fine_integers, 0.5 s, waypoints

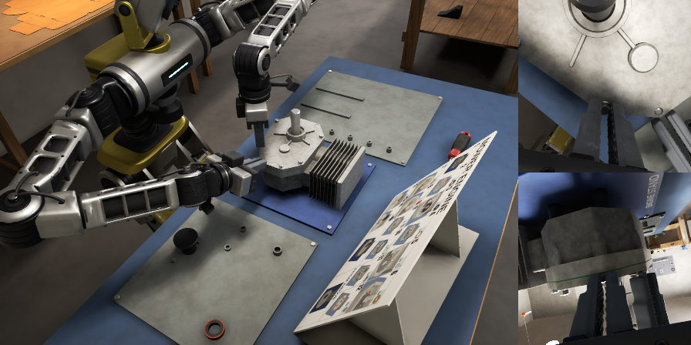R 378 -89 934, 18 91 -37, -98 20 0, 5. L 347 -28 948, 1 0 -100, 51 -86 1, 9. Base. Camera 770 -687 1577, -40 61 -68, 87 49 -7
37789,-8932,93416,-13112,15968,8824,509,34725,-2760,94781,30231,8352,101,875,0,0,0

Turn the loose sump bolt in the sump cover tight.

37720,-8643,93314,-13149,15966,8869,747,34739,-2788,94773,30041,-8997,71,0,15,2,1
